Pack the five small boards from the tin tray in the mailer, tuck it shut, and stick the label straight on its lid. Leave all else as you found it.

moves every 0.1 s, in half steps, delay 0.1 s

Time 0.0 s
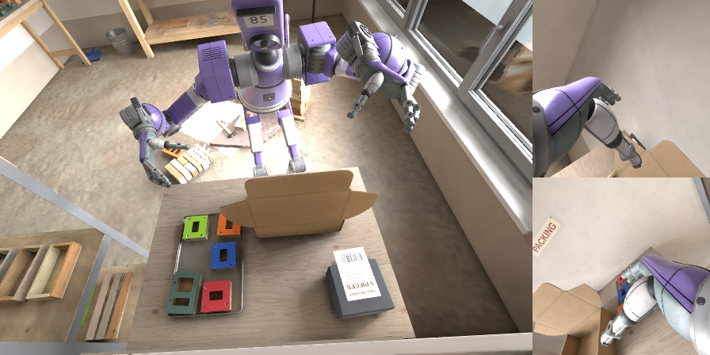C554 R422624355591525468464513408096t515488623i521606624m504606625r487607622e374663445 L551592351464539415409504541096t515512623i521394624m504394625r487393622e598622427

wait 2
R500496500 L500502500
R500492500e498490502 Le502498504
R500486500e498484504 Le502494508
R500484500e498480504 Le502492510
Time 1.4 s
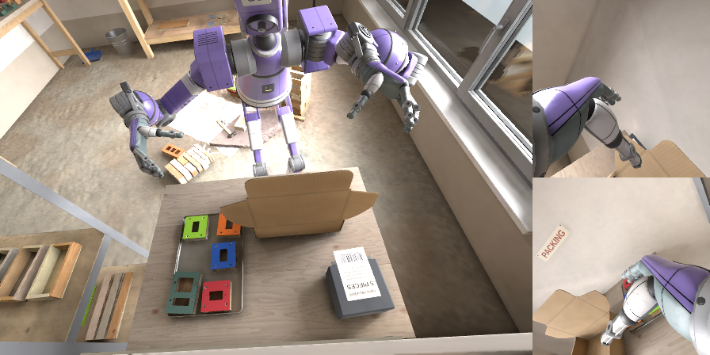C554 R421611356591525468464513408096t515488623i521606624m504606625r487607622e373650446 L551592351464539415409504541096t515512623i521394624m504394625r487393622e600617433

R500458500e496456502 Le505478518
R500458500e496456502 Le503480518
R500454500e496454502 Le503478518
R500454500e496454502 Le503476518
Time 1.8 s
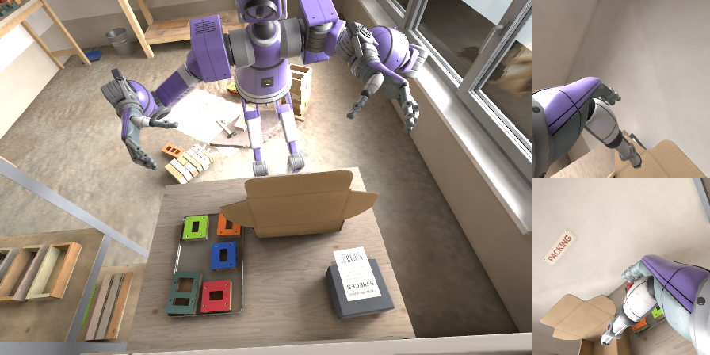C554 R421602356591525468464513408096t515488623i521606624m504606625r487607622e372641446 L551592351464539415409504541096t515512623i521394624m504394625r487393622e601612436

R500454500e496452500 Le503476518
R500454500498500500500e496454500 Le503478518
R500450500e496452500 Le501476516
R500456500e498456500 L500502500e501476516
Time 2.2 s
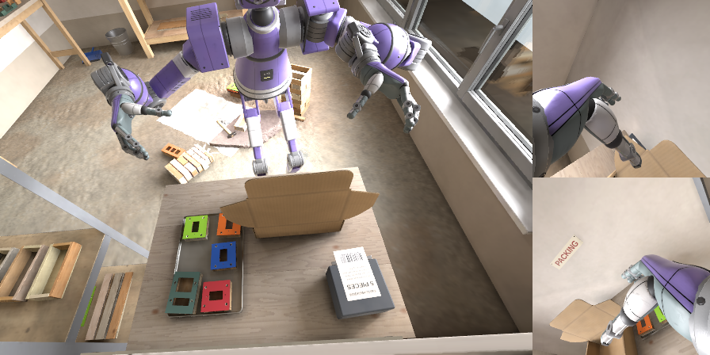C554 R421592356591525468464512407096t515488623i521606624m504606625r487607622e371631446 L551592351464539415409504541096t515512623i521394624m504394625r487393622e601607440

R500456500e498456500 Le501474516
R500462500e498458502 Le501476516
R500462500e500460504 Le499476516
R500460500e500456504 Le499472518
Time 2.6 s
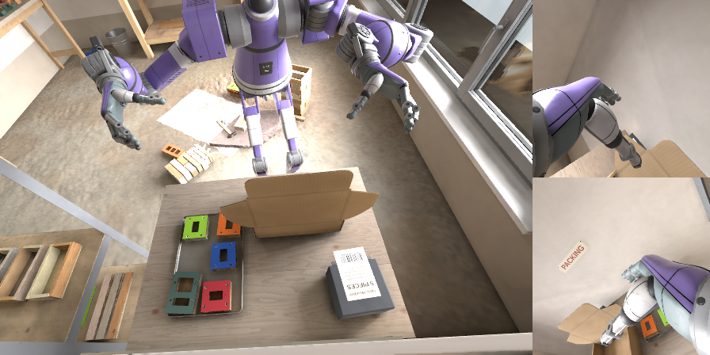C554 R422583356591525468464512407096t515488623i521606624m504606625r487607622e371621447 L551592351464539415409504541096t515512623i521394624m504394625r487393622e601602444

R500458500e500454504 Le499468518
R500460500e498454506 Le497468518
R500462500e500454508 Le495468518
R500464500e502456510 Le495466518
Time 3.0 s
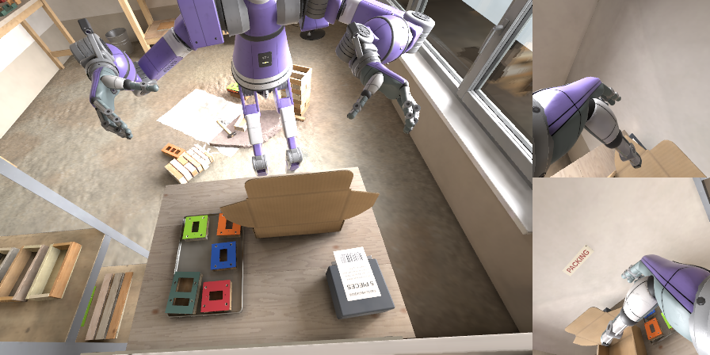C554 R422575356591525468464512407096t515488623i521606624m504606625r487607622e371612447 L551592351464539415409504541096t515512623i521394624m504394625r487393622e601596447

R500466500e502458510 Le495464516
R500472500e500462508 L500500500e495470514
R500476500e498468506 Le494478510
R500476500e498468506 Le494480510
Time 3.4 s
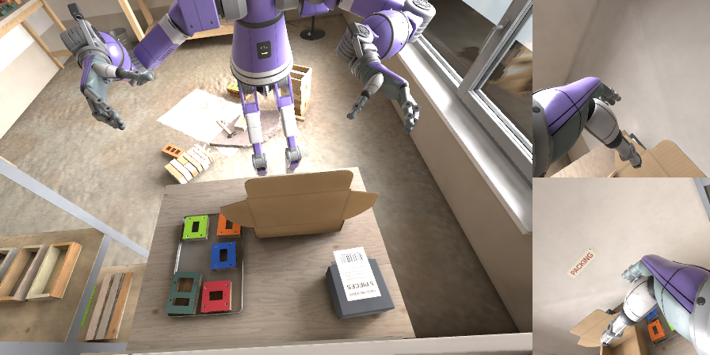C554 R422567356591525468464512407096t515488623i521606624m504606625r487607622e371603449 L551593351464539415409504541096t515512623i521394624m504394625r487393622e600589451

R500480500e498472504 L500498500
R500484500e498478504 L500496500
R500490500502500500500e496482504
Re496484502 L500494500
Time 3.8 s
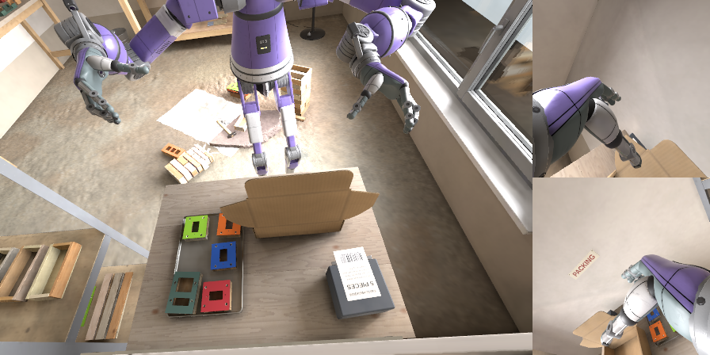C554 R422564356591525468464513407096t515488623i521606624m504606625r487607622e371598450 L551592351464539415409504541096t515512623i521394624m504394625r487393622e599585453

R500498498
hold
hold
hold
hold
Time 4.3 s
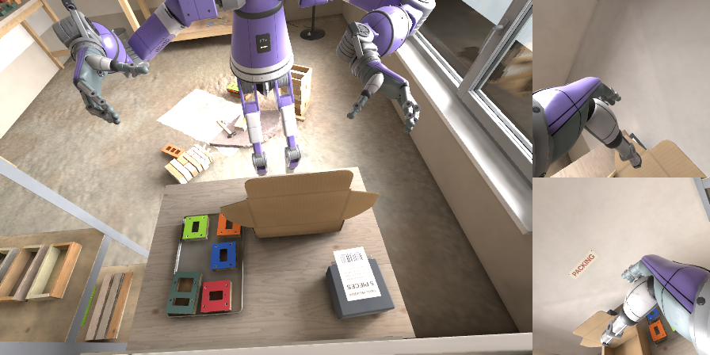C554 R422564355591525468464513408096t515488623i521606624m504606625r487607622e370596451 L551592351464539415409504541096t515512623i521394624m504394625r487393622e598585453

L500498500
Le496512502
Le486536507
Le478556509
Le472564509
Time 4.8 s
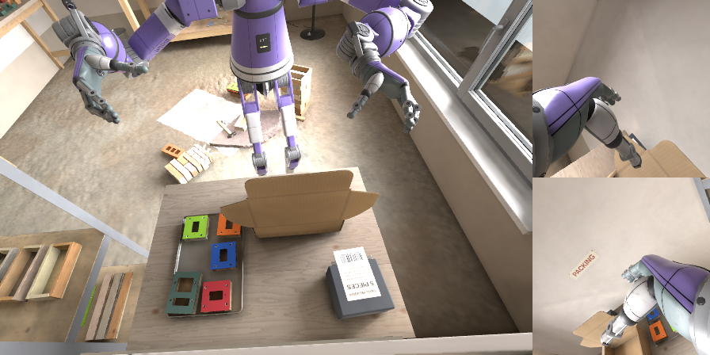C554 R422563355591525468464513408096t515488623i521606624m504606625r487607622e370596451 L551592351464539415409504541096t515512623i521394624m504394625r487393622e597588454

Le466568508
Le460568508
Le454568506
Le446568504
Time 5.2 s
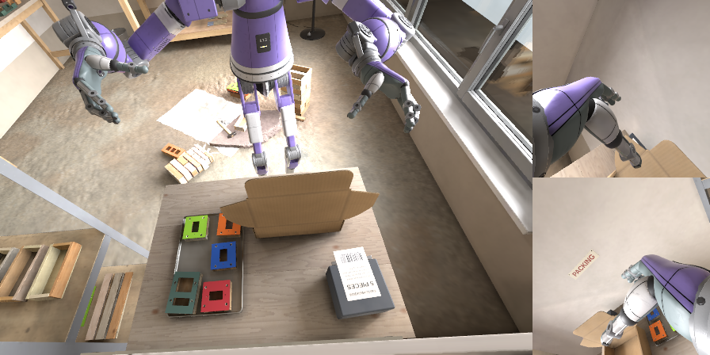C554 R422564355591525468464513408096t515488623i521606624m504606625r487607622e370596451 L551592351464539415409504541096t515512623i521394624m504394625r487393622e590602455

Le436570505
Le428566503
Le422562500
Le416558498
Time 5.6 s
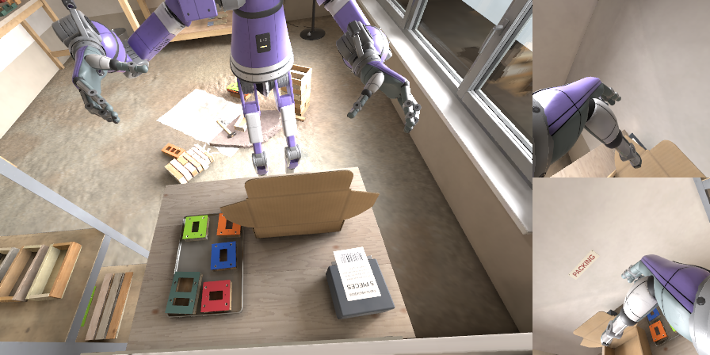C554 R422563355591525468464513408096t515488623i521606624m504606625r487607622e370595451 L551592351463539415409504541096t515512623i521394624m504394625r487393622e578616456

Le412550496
Le434532497
hold
hold
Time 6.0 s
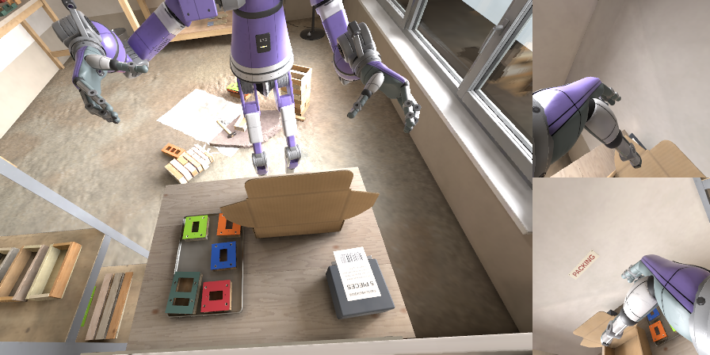C554 R422563355591525468464513408096t515488623i521606624m504606625r487607622e370595451 L551592351463539415409504541096t515512623i521394624m504394625r487393622e561626456

hold
L500500500
hold
R502500502
R508498504502496498500
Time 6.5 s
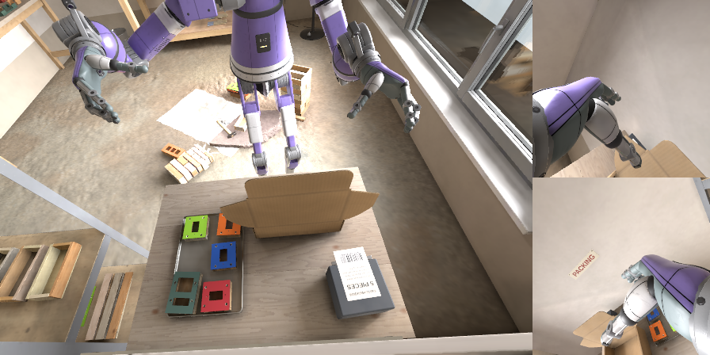C554 R422563355591525468464513408096t515488623i521606624m504606625r487607622e370595451 L551592351464539415409504541096t515512623i521394624m504394625r487393622e561626456

R516496505502494494500
R522494507504490490500e498494498
R531494511505486488500e496490498
R537492512505484486500e496490496
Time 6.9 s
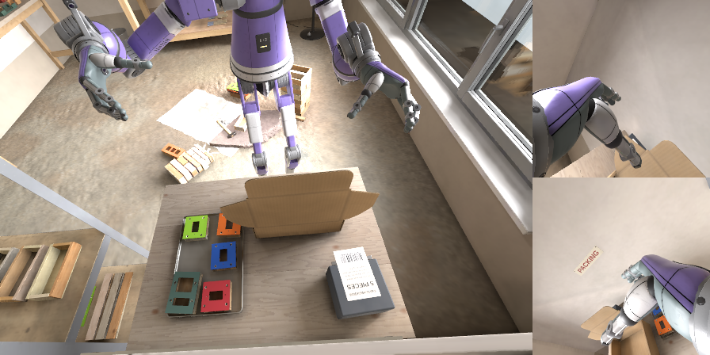C554 R426562357594521474470517406096t515488623i521606624m504606625r487607622e370595450 L551592351464539415409504541096t515512623i521394624m504394625r487393622e561626456

R545490516507480482500e496492494
R549486520509478478500e496490494
R549482524511476473500e496488494
R549478526515476469500e496486494
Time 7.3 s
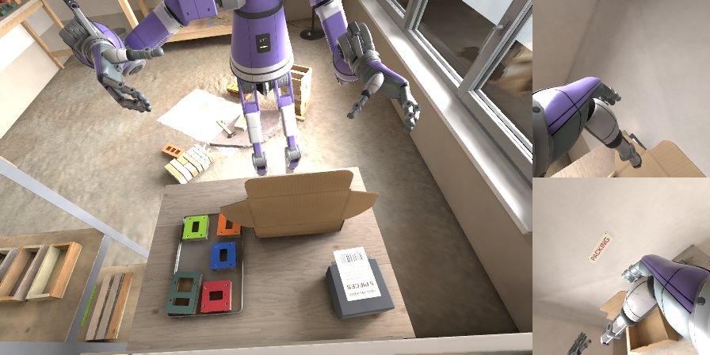C554 R435559361599508489487525404096t515488623i521606624m504606625r487607622e369593449 L551592351464539415409504541096t515512623i521394624m504394625r487393622e561626456

R547478526519476467500e496486492
R545474526520476465500e496484492
R541472524524476461500e496482492
R535468520528478459500e496480492
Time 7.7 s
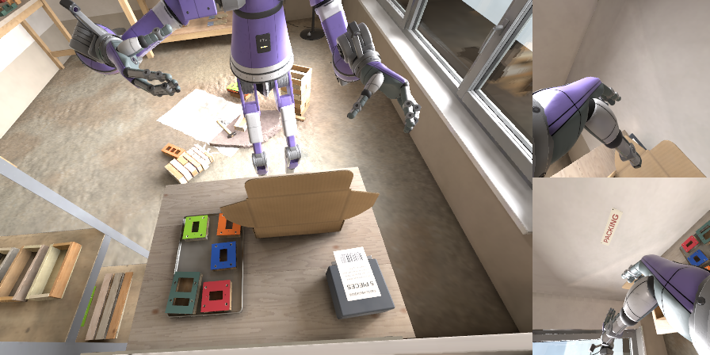C554 R445554367599484506512539409096t515488623i521606624m504606625r487607622e368590448 L551592351464539415409504541096t515512623i521394624m504394625r487393622e561626455

R529468515532480456500e496480492
R520470507536482456500e494478494
R512472497542484456500e494478494
R503478488546488456500e494478496
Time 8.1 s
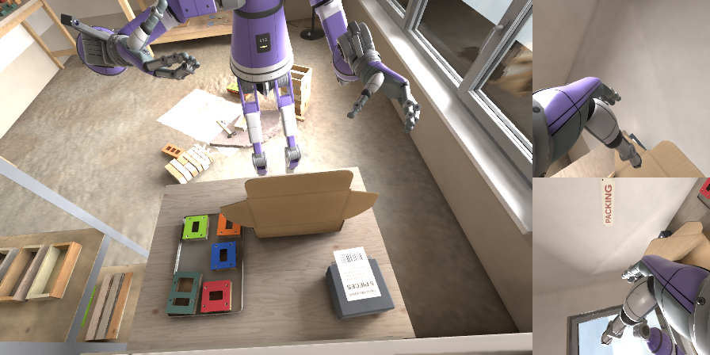C554 R450546370587452511538552424096t515488623i521606624m504606625r487607622e367585446 L551592351464539415409504541096t515512623i521394624m504394625r487393622e561626456

R497482478550492454500e494476496
R491492468554498455500e494476498
R484504459560500455500e494476500
R478518451564504457500e494474500
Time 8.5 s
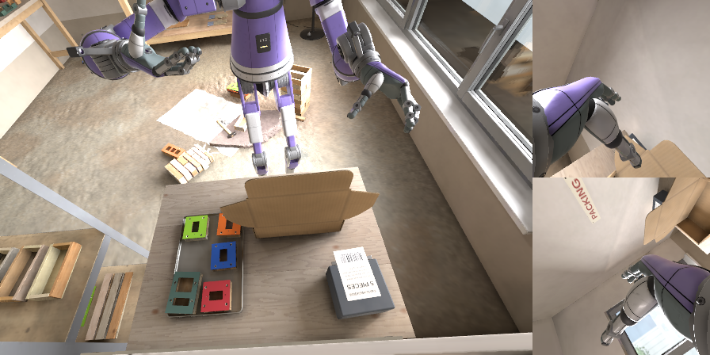C554 R449542364566426491560560447096t515488623i521606624m504606625r487607622e366580445 L551592351464539415409504541096t515512623i521394624m504394625r487393622e561626456

R471532443566508461500e494472500
R469548441568510463500e494474500
R465558446568512465500e494474502
R460578448573514467500e494474504
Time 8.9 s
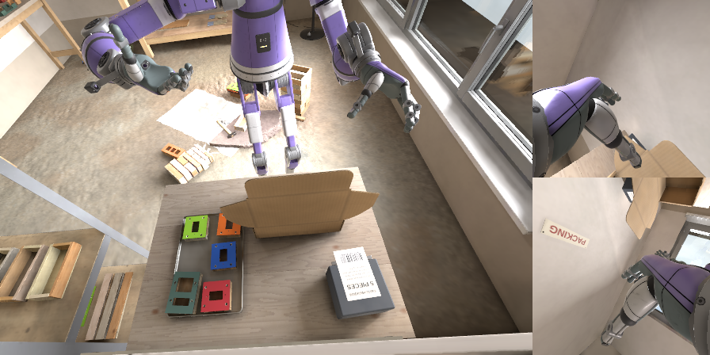C554 R443548352546422456574560470096t515488623i521606624m504606625r487607622e365575446 L551592351464539415409504541096t515512623i521394624m504394625r487393622e561626456

R456588454575516469500e494474506
R456598464575518471500e494472506
R457604476571518473500e494476508
R457608488569520475500e493478512
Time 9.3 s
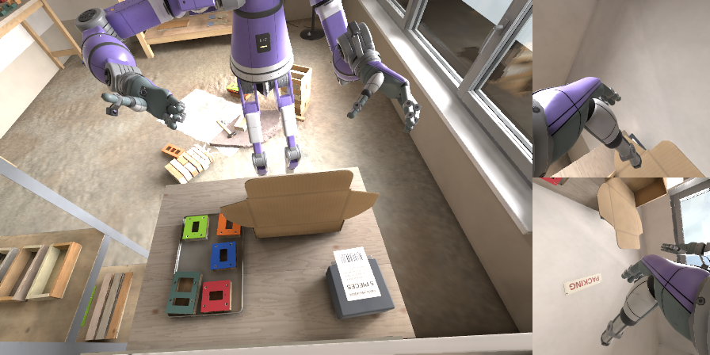C554 R432570340520454414586551493096t515488623i521606624m504606625r487607622e363570447 L551592351464539415409504541096t515512623i521394624m504394625r487393622e561626456

R456610500569520475500
R461608514567518475500
R463598522563518477500
R465596532563518477500
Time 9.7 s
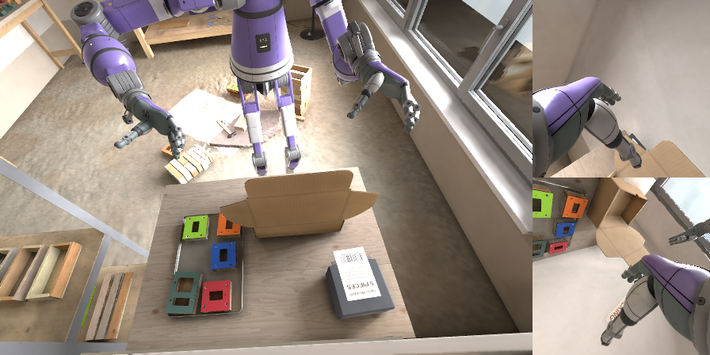C554 R424591340505492400593538502096t515488623i521606624m504606625r487607622e362566449 L551592351464539415409504541096t515512623i521394624m504394625r487393622e561626456

R470588537557518479500
R472580543553516480500
R476570545549514480500
R480558545543512480500
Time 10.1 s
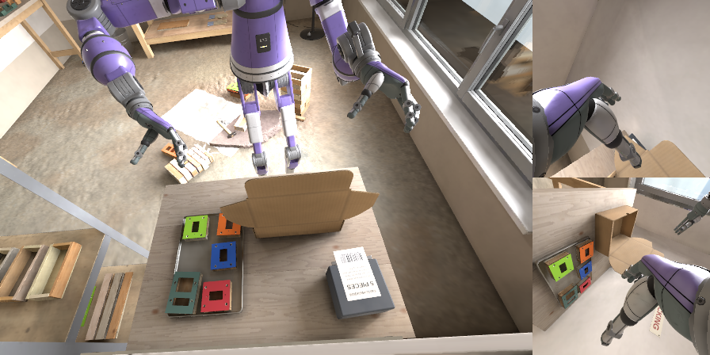C554 R416612348494534406598522502096t515488623i521606624m504606625r487607622e361561451 L551592351464539415409504541096t515512623i521394624m504394625r487393622e561626456

R486548543539512480500e496494510 Le500500500
R488542541535512482500
R492534534529512485500
R491530532526510489500
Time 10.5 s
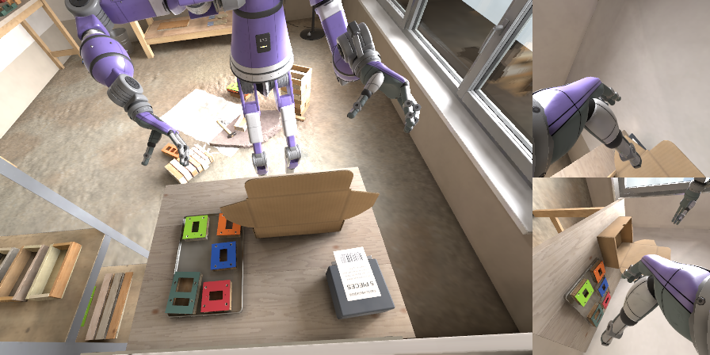C554 R413625359493563422600507496096t515488623i521606624m504606625r487607622e361559453 L551592351464539415409504541096t515512623i521394624m504394625r487393622e561626456

R495520526522508489500
R495514520516506491500
R497510514510504496500
R498506506506502498500
